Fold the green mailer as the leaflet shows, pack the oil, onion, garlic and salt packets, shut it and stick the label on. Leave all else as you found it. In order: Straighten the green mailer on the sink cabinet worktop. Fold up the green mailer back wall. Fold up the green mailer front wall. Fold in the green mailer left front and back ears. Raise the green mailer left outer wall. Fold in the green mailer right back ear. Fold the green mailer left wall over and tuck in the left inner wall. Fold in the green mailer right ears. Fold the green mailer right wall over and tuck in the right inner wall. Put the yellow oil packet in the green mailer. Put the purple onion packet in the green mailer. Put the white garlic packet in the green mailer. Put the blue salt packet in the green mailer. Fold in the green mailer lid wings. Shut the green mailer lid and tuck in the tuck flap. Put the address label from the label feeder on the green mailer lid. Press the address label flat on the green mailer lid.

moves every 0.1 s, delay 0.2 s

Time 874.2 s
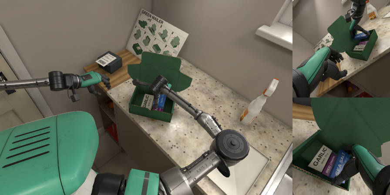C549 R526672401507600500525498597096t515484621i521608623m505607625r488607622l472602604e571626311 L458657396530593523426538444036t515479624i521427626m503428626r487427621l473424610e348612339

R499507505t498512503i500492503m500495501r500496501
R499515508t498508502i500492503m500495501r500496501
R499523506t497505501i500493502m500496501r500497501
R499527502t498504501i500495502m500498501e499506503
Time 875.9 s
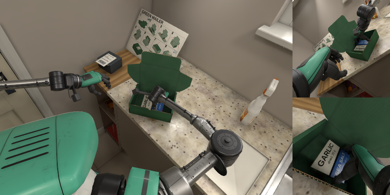C549 R525689404507600500525498597096t515484621i521610623m504608625r488607622l472602604e570631313 L460655397529593525430538440036t515479624i521427626m503428626r487427621l473424610e351610341

R500493499t500500499i500503498m500503499r500502499 L517480510503485498500e525482511
R500482499i500503498 L517480510502485498500
R500467498i500504497 L516479510502485499500
R503459495i500503498r500502498l500502499e502486494 L515481509502486499500
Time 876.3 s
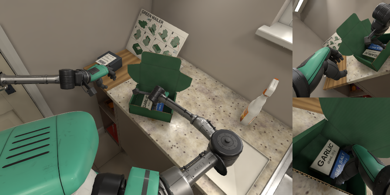C549 R525688404507600500525498597096t515482620i521609623m504609624r487609621l472602603e570631313 L466647401525591533444541428036t515479624i521427626m503428626r487427621l473424610e358605345

R517462488l500503498e509488482 L510489505502491499500
R532471481500498500500e517496469 L503496501
R539478477503495502500i501503498m500501499r500501500l500504497e523504455
R540484474506491503500
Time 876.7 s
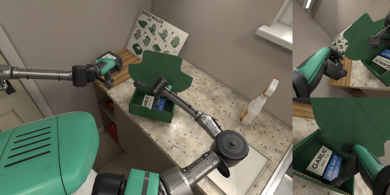C549 R529673401507600500525498597096t515483620i520608623m504610623r487611619l472605602e572626309 L472640405520590539460544420036t515479624i521427626m503428626r487427621l473424610e369599348

R541485474508488504500t500500501m500501500l500503498
R538487476508489504500
R523491486505494502500t500501500 L500500500
R507497496l499504497
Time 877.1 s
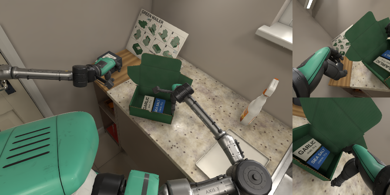C549 R546665390503600509513490599096t515482620i521607624m504611622r487612619l473606601e580631286 L472640405520590540460544420036t515479624i521427626m503428626r487427621l473424610e369599348

Rl499503498
Rl499503498
hold
hold
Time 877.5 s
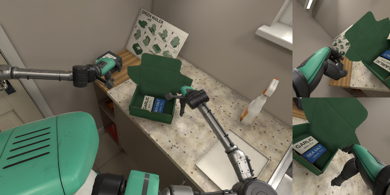C549 R551663387501599514508486599096t515483620i521607624m504611623r487612619l472608600e581633278 L472640405520590540460544420036t515479624i521427626m503428626r487427621l473424610e369599348

L501499499
R500500499
hold
hold
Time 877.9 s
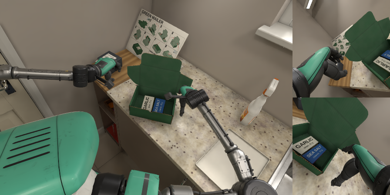C549 R551663387501599514508486599096t515483620i521607624m504611623r487612619l472609599e581633278 L472640405520590540460544420036t515479624i521427626m503428626r487427621l473424610e369599348

hold
L500499499
Rt500501501i500502499m500499500r500499500
Rt500503502i500501500m500497501r500498501l500499501
Rt500505503i500499500m500496502r500497502l500497502
Rm500496502r500496502l500496503 L500500500
hold
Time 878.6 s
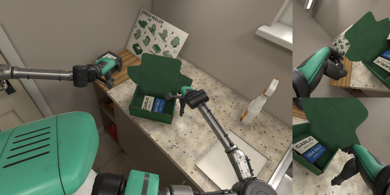C549 R551663386501599514508486599096t515484621i521607624m504610623r487611620l472609599e581633278 L472640405520590540460544420036t515479624i521427626m503428626r487427621l473424610e369599348

Rl500498501
Rl500499501
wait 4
R500496499 L500496499e498506504
R500489499e500495499 L500489498e495516511
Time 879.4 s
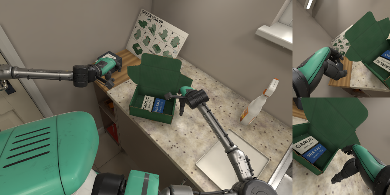C549 R551663386501599514508486599096t515488623i521606624m504606625r487607621l472605602e581633278 L472640405520590540460544420036t515479624i521427626m503428626r487427621l473424610e369599348

R500480499e499491500 L499480499e495521515
R500476499500499500500e499487501 L499475499e497518513
R500476499e499486501 L499476499e501512510
R500480500e499486501 L500481500e502507507
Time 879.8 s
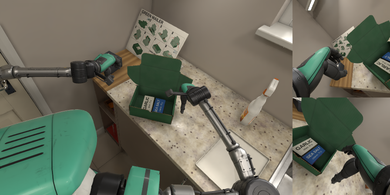C549 R551655386501599514508486599096t515488623i521606624m504606625r487607621l472605602e581630278 L472632405519590540460544420036t515479624i521427626m503428626r487427621l473424610e368606353

R500482500e498485501 L500481501e502503504
R500482500e498486501 L500482501500500499500e503503504
R500481500e498487501 L500482501e505505504
R500482501e498487502 L500483501500499500500e506507504
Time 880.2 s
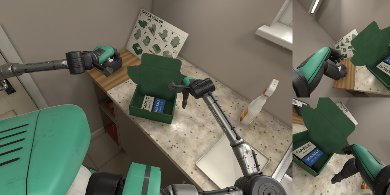C549 R551647386500599514507486599096t515488623i521606624m504606625r487607621l472605602e581625278 L472624405519590540459544420036t515479624i521427626m503428626r487427621l473424610e369607355

R500486501e498490502 L500486501e508511504
R500493501e498494501 L500492501e508516503
Re499499501 L500499501e505516501
Le503509501
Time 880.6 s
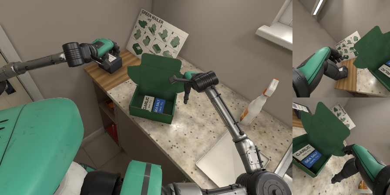C549 R551640386500599514508486599096t515488623i521606624m504606625r487607621l472605602e580620279 L472617405519590540460544420036t515479624i521427626m503428626r487427621l473424610e371611356

hold
L500498500500500500500
hold
hold
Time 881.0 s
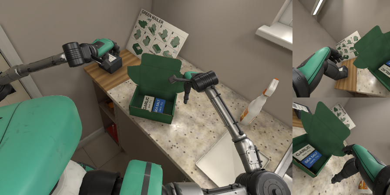C549 R551641387500599514508486599096t515488623i521606624m504606625r487607621l472605602e579620279 L472618405519590540460544420036t515479624i521427626m503428626r487427621l473424610e373615357

hold
hold
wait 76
B499498499
B495493497
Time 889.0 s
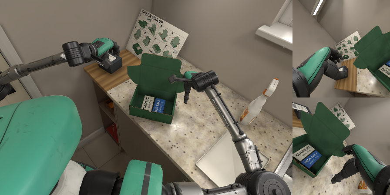C549 R552640387500599514508486599096t515488623i521606624m504606625r487607621l472605602e580620279 L472617405519590540460544420036t515479624i521427626m503428626r487427621l473424610e373615357

B490485494
L503499497500500500500 B485477490
B480471487
L504498496 B477468485
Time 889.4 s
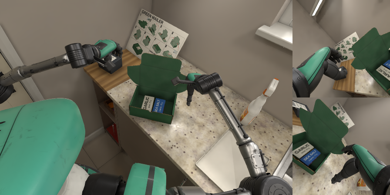C549 R556640382501599514509486599096t515488623i521606624m504606625r487607621l472605602e582620275 L477618402520590539459544420036t515479624i521427626m503428626r487427621l473424610e377615355

R501500498500500500500 B477466485
B478467485
R498500501 B479470486
B483475489
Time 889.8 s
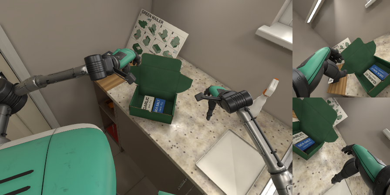C549 R576640362501599514514486598096t515488623i521606624m504606625r487607621l472605602e597620253 L498617385522590538455544422036t515479624i521427626m503428626r487427621l473424610e396615344

B488482492
B493490495
hold
hold
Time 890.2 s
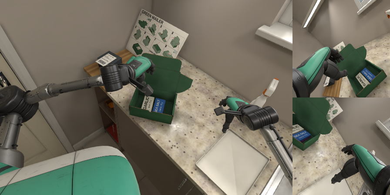C549 R586640351502599514516486598096t515488623i521606624m504606625r487607621l472605602e603620244 L508617377523590538453544424036t515479624i521427626m503428626r487427621l473424610e404615339

hold
hold
hold
hold
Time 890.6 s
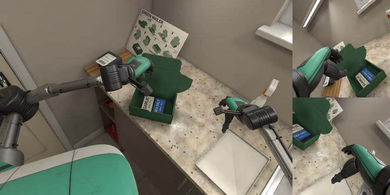C549 R585640352502599514516486598096t515488623i521606624m504606625r487607621l472605602e604620242 L507618378523590537453544423036t515479624i521427626m503428626r487427621l473424610e405615338

hold
hold
hold
hold
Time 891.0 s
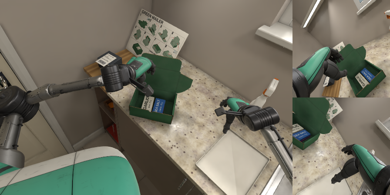C549 R585640352502599514516486598096t515488623i521606624m504606625r487607621l472605602e604620242 L508617377523590538453544423036t515479624i521427626m503428626r487427621l473424610e405615338

hold
hold
hold
hold
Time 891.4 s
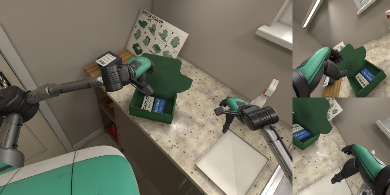C549 R585640352502599514516486598096t515488623i521606624m504606625r487607621l472605602e604620243 L508617378523590538453544423036t515479624i521427626m503428626r487427621l473424610e405615338

hold
hold
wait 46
R498500509503502506500t500505501i500497501m500498500r500498500l500499501 L508495519500495500500
R496500519507503511500t500511501i500488501m500493500r500493500l500495503 L517490537501490500500
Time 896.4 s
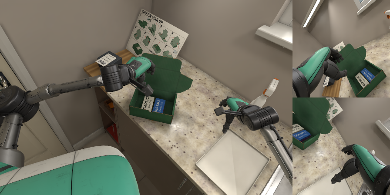C549 R585640352502599514516486598096t515488623i521606624m504606625r487607621l472605602e604620242 L508617378523590538453544423036t515479624i521427626m503428626r487427621l473424610e405615338

R496502523508504513500t500515501i500483501m500487500r500488500l500491505 L523489544501488500500
R497502523508504514500t500513500i500486500m500487500r500488500l500491505 L523489545501488499500
R496501522508504514500t500512500i500488500m500487500r500488500l500490504 L521489544502488499500e541486502
R495501520508505513500t500512500i500487500m500488500r500488500l500489503 L519490543502488500500e544484499
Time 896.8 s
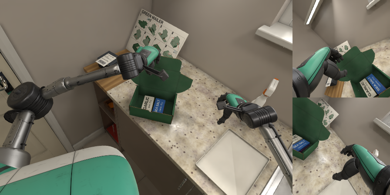C549 R583641361485596525525479595073t515503624i521589625m504594625r488595621l472596607e603622246 L516613395517590541466544417037t515479624i521427626m503428626r487427621l473424610e421611341

R494500520508505513500t500514500i500487500m500488500r500488500l500488501 L517495540502491500500e541489497
R495501521508504514500i500495500m500488500r500488500l500492499 L514503537502494499500e534496496
R495501522508504514500t500503500i500496500m499494500r500490500l500495498 L510510534e525500496
R495502522508504513500t500502500m499495500r500495500l500500499 L506514528
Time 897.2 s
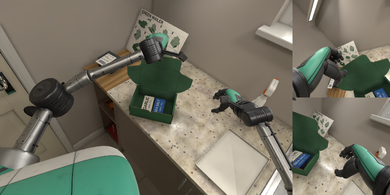C549 R581641371468587538535474590044t515518624i521575625m505579625r488580621l473579610e602626249 L524611413511589544478546414037t515479624i521427626m503428626r487427621l473424610e438606339

R494502521508504513500t500500499i500499500m499500500r500497500l500497500 L503510515501500500500
R494501521508505513500t500506499i500497500m500499500
R494501521508505513500t500499500i500501500 L500499500
R495502522508504513500t500504500i500498500m501498500
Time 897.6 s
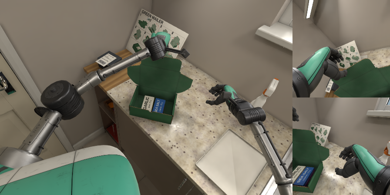C549 R578641381455574550546472584039t515521624i521573625m503575625r488574621l473576609e600630254 L526615421511589545479546414037t515479624i521427626m503428626r487427621l473424610e443607338

R495503523508504513500t500499500i500501500
R494503524508505513500t500503500i500498500m500499500
R494502527508505513500t500498500i500501500m500499500
R494502530507504512500
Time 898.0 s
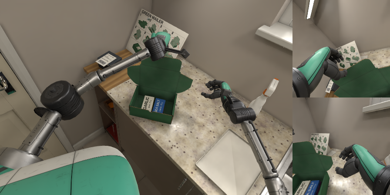C549 R576642391446559560555472578036t515522624i521573625m504574625r488574621l473576609e598635258 L526615421511589545479547414037t515479624i521427626m503428626r487427621l473424610e443607338

R495503535505503507500
R497502537
R498501524501501501500e489496522
hold
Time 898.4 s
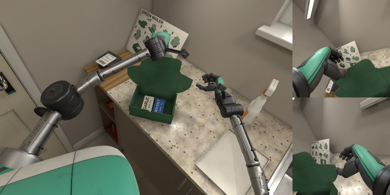C549 R574642407442546567563473573038t515520624i521573625m504573625r488574621l473576609e589641273 L526615421511588545479547414037t515479624i521427626m503428626r487427621l473424610e443607338

R502499500
hold
hold
R499500500
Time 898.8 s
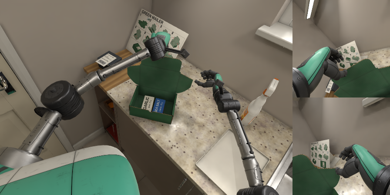C549 R574642409442545568563473573038t515520624i521573625m504573625r488574621l473576609e589640275 L526615421511588545479547414037t515479624i521427626m503428626r487427621l473424610e443607338

hold
L499500501
L499500501
hold
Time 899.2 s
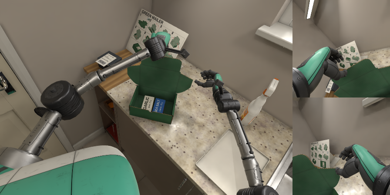C549 R574642409442545568563473573038t515520624i521573625m504573625r488574621l473576609e589640275 L526615421511589545479547414037t515479624i521427626m503428626r487427621l473424610e443607338

hold
R492505501t500501500i500499500m500498500r500498500l500498500 L500509501t500497500i500504499m501503499r500501501l500501500
R485510503t500504500i500496500m500496500r500495500l500495500 L500519501t500495500i500506499m501506499r500504501l500503500
R481513504499500500500m500496500 L500522501t500495500i500506500r500505500
R481512504t500504500i500496500m500496500r500495500l500495500 L500520501t500496500m500504500r500506500l500504500
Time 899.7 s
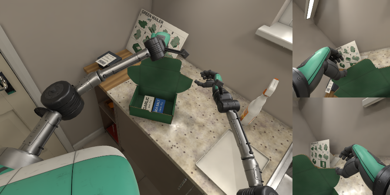C549 R572644410442545568563473573036t515521624i521573625m504572625r488573621l473575609e587642276 L526618421511589545479547414033t515478624i521429625m504429625r487427622l473425610e443609338

R481511503t500503500i500496500m500496500r500495500l500495500 L500516501t500496500i500504500m500504500r500506500l500504500
R483510503t500503500i500496500m500496500r500495500l500495500 L500512500i500505500m500504500r500505500l500504500
R487508502t500503500i500496500m500496500r500495500l500495500 L499509499t499496500i500505500m500504500r500506500l500505500
R491506502t500503500i500496500m500496500r500495500l500495500 L499509500t499496500i500505500m500504500r500506500l500505500
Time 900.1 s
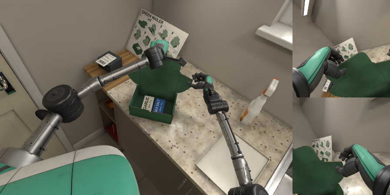C549 R565648411442546567563474573027t515525624i521568625m504567625r488567621l473569609e584646277 L526625422511589545479546414023t516473624i521434625m504435625r487434622l473429610e442613339

R495503501t500503500i500496500m500496500r500495500l500495500 L500506500t500496500i500505500m500504500r500506500l500506500
Rt500503500i500496500m500495500r500495500l500495500 Lt500496500i500505500m500504500r500506500l500506500
Rt500504500i500496500m500495500r500495500l500495500 Lt500496500i500505500m500504500r500506500l500506500
Rt500504500i500496500m500495500r500495500l500495500 Lt500496500i500506500m500504500r500506500l500506500
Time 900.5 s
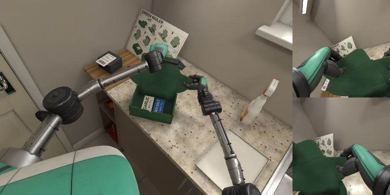C549 R560651412442546567563474573019t515528624i521563625m504562625r488561622l473562609e582648278 L526629422511589545479547414013t515468624i521441625m504440625r487441622l473435610e441615339

Rt500504500i500496500m500495500r500495500l500495500 Lt500496500i500506500m500504500l500506500
R499499500t500504500i500495500m500495500r500495500l500495500 L499499499501500500500t500501500m500504501r500502499l500501499
Rt500504500i500495500m500495500r500500499 L498501496505500499500i500501499m500504500
Rt499504500i500495500m500496500r500501499 L498502493509500498500t501493498i499505498m500500499r500501499l500501500
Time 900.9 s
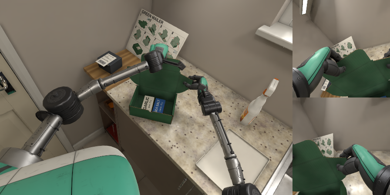C549 R561651412442546567563474573009t515533624i521558625m504556625r487555622l473556609e582648278 L526629422511589545479546414005t515466625i521446626m504445625r487448622l472442610e441614339

Rt500501500i500497500m499500500r500499500l500499500 L497503491511500497500t501484495i499508497m500501498l500500501
Rt501508498i500497499m500499499r500499500l500498500 L497503490511500497500t502478493i499511496m500502498r501502499l500501500e484507502
Rt502516495i500494497m500497498r500498499 L498503490511500498500t502478492i499511496r501503499l501503499
Rt502521492i499492496m501495497r501497499 L498504491511500498500l500502499
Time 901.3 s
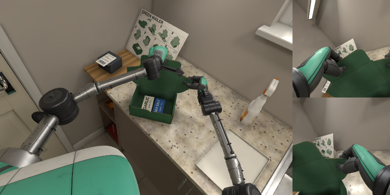C549 R560651412442546567563474573004t515534625i521554626m504552626r487554622l473552609e582648278 L525629419514581556480558421001t515465624i521449626m504448624r487448621l472442610e434618340

Rt502519493r501496498 L498505492511500497500i499511496m500502499
Rt502519493i499493497m500493497l500497500 L498505492511500497500r500504498
Rm500493497 L498507492512500498500
L498508492512500498500
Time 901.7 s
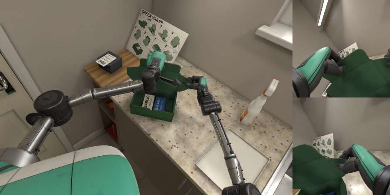C549 R560651413442546567563473573000t515537624i520551624m504552625r488555622l472551609e582648279 L524631415517571568483571431000t515463624i521449626m504448624r488448621l472444609e430622340

Rl502498499 L498509493511500497500
L498510494511500497500
L499512495511499498500e498511498
L499512496511499498500t502483494i499512495m500503499e500509498
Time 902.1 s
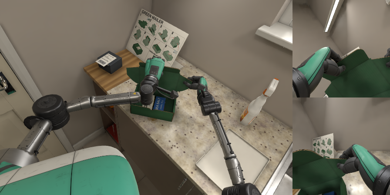C549 R560651412442546567563473573000t515537624i520551624m504552625r488555622l471549610e582648278 L524633412520558579486582444000t515462624i521449626m504448624r487448621l472444609e427628340

L499513496511500497500e501510498
L499514497511500497500
L499516498511500498500
L500516500511500498500t501485494m500505497
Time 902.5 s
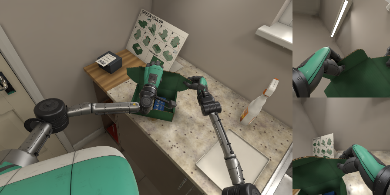C549 R560651412442546567563473573000t515537624i520551624m504552625r488555622l471549609e582648279 L523635410522544587489590457000t515461624i521448626m504447624r487448621l472444609e427630339

Rt503519493i500494498l504499499 L500516501510500498500
L500514500509500498500
L500510500506500498500
Ri500493497l504500500 L500506501
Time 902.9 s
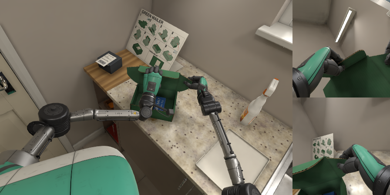C549 R560651412442546567563473573000t515538624i520551625m504552625r488554622l471549609e582648279 L523639409523528593493596473000t515461624i521448626m504448624r487448621l472444609e429635338

hold
hold
hold
hold
R500498500
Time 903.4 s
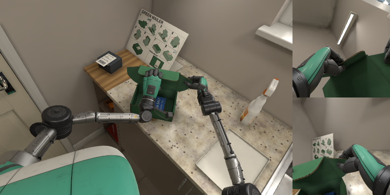C549 R560651412442546567563473573000t515538624i521551625m504552626r488554622l472549609e582648279 L523641409524522595495598479000t515461624i521449626m504448624r487449621l472444609e430637337

hold
Rm501492496l505500499
R499498500
hold
Rl505501499 L500504501t501488496i499509497m501503499r501503499
R500499500 L500507499497499501500t500496499i500503499m500501500r500501500
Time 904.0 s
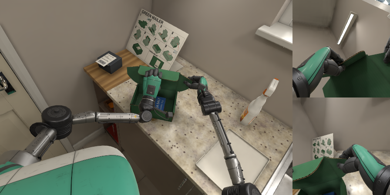C549 R560651413442546567563473573000t515538624i521551625m505552626r488554622l472550609e582648279 L523641409524522595495598479000t515462624i521449626m504448624r487449621l472444609e430637337

Rm500493496r500497499l503502500 L500510497495499501500t500501500i500499500m500499500r500499500l500499500
Rl501503500 L500513497493500502500t500501500i500499500r500499500l500498500
L500515499491500502500t500501500i500496501m500499500r500498499l500497500
L500515500489500502500t500501499i500498499m500499499r500498499l500497500
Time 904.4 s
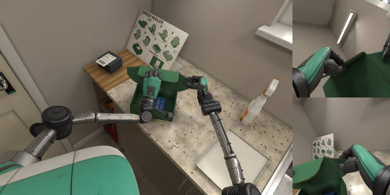C549 R560651413442546567563473573000t515538624i521551625m505552625r488554621l475551608e582648279 L523643409523525594494597476001t514463624i521448626m504447624r487448622l472444609e429637337

L500516501488500503500t500503499i500495499m500497499r500493499l500494500e497497501
Rt504518493i499494498r501496498l499501500 L500515503487500503500t501509499i499490497m500491498r499487500l499489500
L500515504487500503500t501515499i499483496m501488498r501485500l498486501
Rl498502501 L500513504487500503500t501514499i499484495m501489498r501488500l500488500
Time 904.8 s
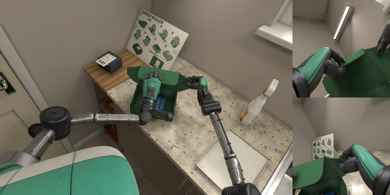C549 R560651412442546567563473573000t515538624i521551625m504552625r487554622l475554608e582648279 L523649408522540589490592462018t514470624i521438627m503436626r487441621l472438609e428637337

L500511503487500503500t500505500i500488496m501494498r501494500
Ri499492497r500499499 L500507502488500503500t500498501i501500501m501500499
L500505501489500503500i501505503m501505500
L500504501492500502500i500507503m501507500
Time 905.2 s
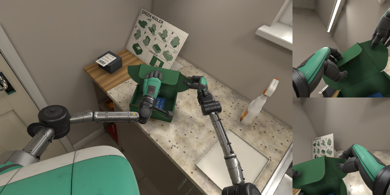C549 R560651413442546567563473573000t516538624i521552625m504551625r488553621l473555609e582648279 L523653409520555581487583446048t515483624i520420622m504418624r487427621l472425609e427636338

Rt503519493i500491496m500492496l500499500 L499502499493500501500m500506501
L498493492493500501500i500508501m500504501
L496483485493500502500m499502501e493487504
Rr500500501l500499500 L495478479494500502500i500505500
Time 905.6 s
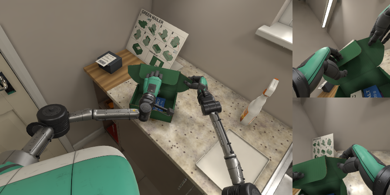C549 R560651413442546567563473573000t516538624i521552625m504551625r488553620l473555609e582648279 L523654408519563575485577439040t515480625i521423625m505425624r487427621l472424609e427636338

L494476476495500501500
L491475475496500498500
L488477478496501495500
Rr500498499l500499500 L484483487494502490500i500498500
